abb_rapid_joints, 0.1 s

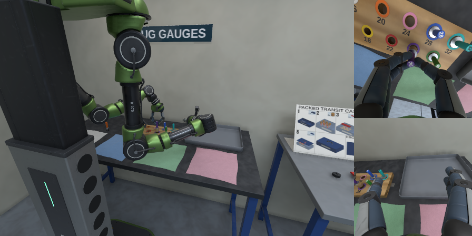R joints 57 -9 116 78 -107 27, 457 -400 180, 93 7 -37, 8 -100 0, 126, tips 0 -75 146, 12 74 147, -12 74 147. L joints -31 23 86 25 -81 139, 539 -106 96, -2 5 -100, 27 -96 -5, 3, tips 0 10 145, 12 -10 146, -12 -11 146. Torso joints 696. Base. Camera -465 -545 577, 89 26 -38, 28 -96 1
T_ROB_R: MoveAbsJ [56.9,-9.2,115.7,77.6,-107.0,26.8], vmax, fine, tool0;
T_ROB_R: g_MoveTo 126.1;
T_ROB_R: Set_thumb [0.0,-74.9,145.6];
T_ROB_R: Set_index [11.5,73.7,146.7];
T_ROB_R: Set_middle [-11.5,73.7,146.7];
T_ROB_L: MoveAbsJ [-31.2,23.0,86.1,24.9,-81.1,139.5], vmax, fine, tool0;
T_ROB_L: g_MoveTo 3.4;
T_ROB_L: Set_thumb [0.0,10.2,144.5];
T_ROB_L: Set_index [11.5,-9.8,145.9];
T_ROB_L: Set_middle [-11.5,-10.7,145.8];
Set_torso [695.5];
Set_base [0.0,0.0,0.0];

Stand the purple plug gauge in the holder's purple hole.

T_ROB_R: Set_index [11.5,73.6,146.8];
T_ROB_L: MoveAbsJ [-31.3,23.0,85.8,24.9,-80.7,139.4], vmax, fine, tool0;
T_ROB_L: g_MoveTo 0.0;
T_ROB_L: Set_thumb [0.0,2.4,141.4];
T_ROB_L: Set_index [11.5,-2.4,143.0];
T_ROB_L: Set_middle [-11.5,-3.1,142.9];
Set_base [-0.1,0.1,0.0];
